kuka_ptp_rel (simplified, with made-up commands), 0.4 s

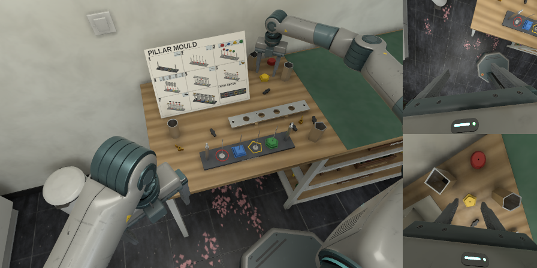R joints 82 37 -82 53 -97 88 -104, 764 -417 48, 0 0 -100, -87 -49 0, 69. L joints 112 68 -76 127 -61 111 -115, 402 358 330, 0 0 -100, 0 -100 0, 128. Torso joints 709. Base. Camera 206 358 897, 46 -31 -83, -61 -79 -5

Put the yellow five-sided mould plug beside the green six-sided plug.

R: PTP_REL {A1 -1.28, A2 -1.06, A3 0.14, A4 -2.42, A5 0.25, A6 -1.29, A7 -0.90}
